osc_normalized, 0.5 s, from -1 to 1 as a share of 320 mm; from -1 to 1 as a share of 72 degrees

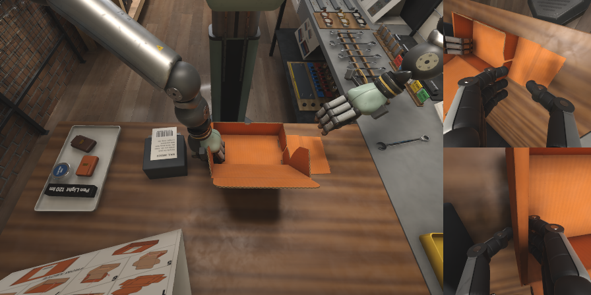R 508 -122 24, 1 17 -99, 4 99 17, 5, tips 0 -14 145, 23 9 147, 0 9 146, -23 8 147. L 480 215 141, 5 -51 -86, -18 84 -51, 30, tips 0 24 144, 23 -23 146, 0 -23 146, -23 -23 147. Base. Camera 823 -118 612, -52 4 -86, 6 100 2

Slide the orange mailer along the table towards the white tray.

[0.001, 0.007, 0.058, -0.010, -0.002, 0.000, 0.80, 0.000, -0.025, 0.005, 0.000, 0.021, 0.004, 0.000, 0.021, 0.005, 0.000, 0.017, 0.004, 0.022, 0.013, -0.021, 0.016, -0.097, -0.112, 0.51, 0.000, 0.000, 0.000, 0.000, 0.000, 0.000, 0.000, 0.000, 0.000, 0.000, 0.000, 0.000, 0.000, 0.000, 0.000]
